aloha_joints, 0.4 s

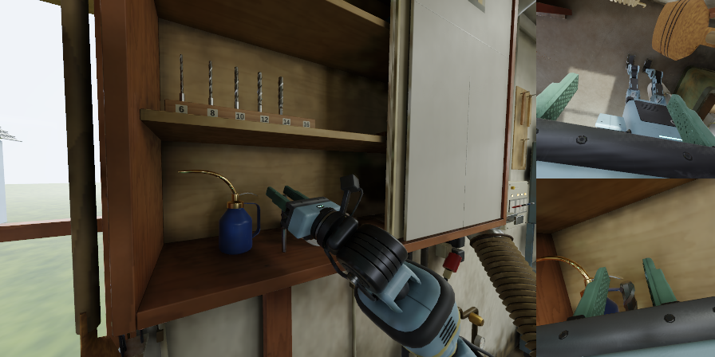R joints 72 41 -21 133 -164 60 45, 493 -219 1440, 90 25 37, 27 -96 0, 42. L joints 169 37 -113 83 -41 115 -134, 352 252 1430, 0 0 -100, 0 -100 0, 110. Torso joints 494. Camera 129 -35 1488, 92 -39 -4, -39 -92 0
[2.945, 0.654, -1.977, 1.455, -0.724, 2.010, -2.333, 1.00, 1.253, 0.718, -0.372, 2.324, -2.857, 1.047, 0.780, 0.38, 0.494]

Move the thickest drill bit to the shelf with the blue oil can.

[2.942, 0.654, -1.978, 1.456, -0.725, 2.009, -2.335, 1.00, 1.322, 0.839, -0.248, 2.475, -2.659, 1.204, 0.826, 0.38, 0.495]
